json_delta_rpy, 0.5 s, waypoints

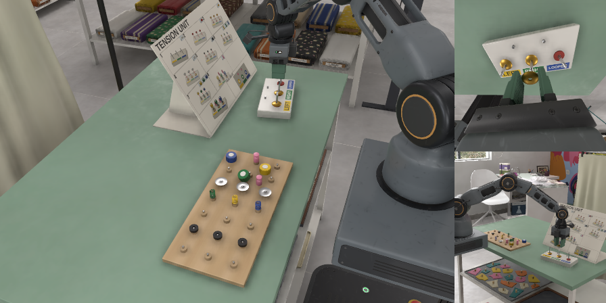R 472 -402 106, 0 1 -100, 22 -98 -1, 28. Base. Camera 153 664 701, 33 -70 -63, -92 -40 -4

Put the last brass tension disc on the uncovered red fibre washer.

{"arm": {"position": {"x": 11.7, "y": -64.4, "z": -15.5}, "rotation": {"roll": -0.3, "pitch": -0.2, "yaw": 0.0}, "grip": 0.24}, "base": {"forward": 0.1, "left": 0.0, "turn_left": 0.0}}
